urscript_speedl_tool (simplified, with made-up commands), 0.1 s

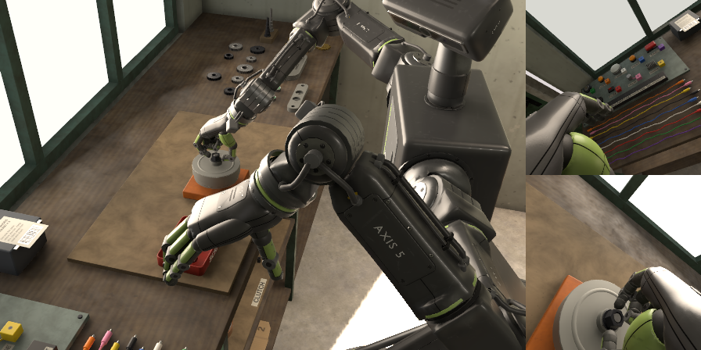R -106 874 1252, 1 100 1, -93 1 36, 15, tips 17 26 107, 17 69 108, 6 43 74, -10 40 66, -21 39 59. L -37 519 519, 0 100 0, 99 0 -12, 96, tips 15 12 123, 21 -106 124, 4 -106 125, -13 -107 122, -28 -104 102. Base. Camera 976, 1 59 81, 100 -1 0

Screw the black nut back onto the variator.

right: speedl(in_tool([-0.002, 0.002, -0.005, 0.00, -0.03, -1.53]), a=5)
right: rq_move(214)
right: set_thumb([0.000, 0.000, 0.000])
right: set_index([0.000, 0.000, 0.000])
right: set_middle([0.000, 0.000, 0.000])
right: set_ring([0.000, 0.000, 0.000])
right: set_little([0.000, 0.000, 0.000])
left: speedl(in_tool([0.003, 0.003, -0.002, 0.00, 0.00, 0.00]), a=5)
left: rq_move(0)
left: set_thumb([0.000, 0.000, 0.000])
left: set_index([0.000, 0.000, 0.000])
left: set_middle([0.000, 0.000, 0.000])
left: set_ring([0.000, 0.000, 0.000])
left: set_little([0.000, 0.000, 0.000])
set_base([0.000, 0.000, 0.00])
